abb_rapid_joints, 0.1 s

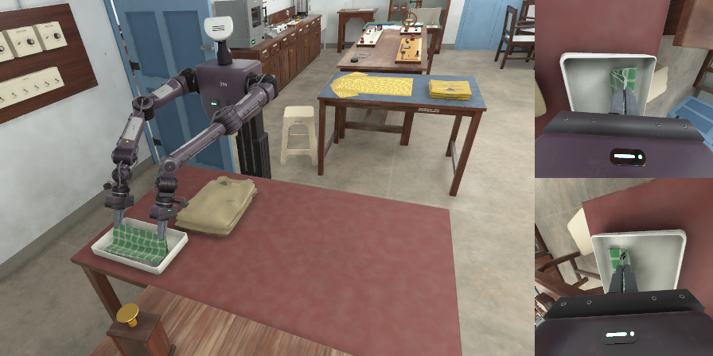R joints 83 12 -116 40 -40 1 33, 761 -162 85, 50 4 -86, -86 -6 -50, 3. L joints 83 -2 -118 34 -46 -4 48, 744 64 84, 51 3 -86, 86 6 51, 3. Torso joints 778. Base. Camera 1348 905 932, -73 -41 -55, -45 89 -7
T_ROB_R: MoveAbsJ [83.5,11.9,-116.3,39.6,-40.2,0.8,32.8], vmax, fine, tool0;
T_ROB_R: g_MoveTo 3.1;
T_ROB_L: MoveAbsJ [82.7,-2.5,-117.9,33.5,-46.5,-4.3,47.8], vmax, fine, tool0;
T_ROB_L: g_MoveTo 3.1;
Set_torso [777.8];
Set_base [0.0,0.0,0.0];

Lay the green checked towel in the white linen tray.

T_ROB_R: MoveAbsJ [82.7,10.9,-116.3,37.9,-42.0,2.5,32.4], vmax, fine, tool0;
T_ROB_R: g_MoveTo 1.3;
T_ROB_L: MoveAbsJ [81.2,-4.7,-117.9,28.8,-48.4,-0.9,46.2], vmax, fine, tool0;
T_ROB_L: g_MoveTo 0.0;
Set_base [0.0,-0.1,0.0];
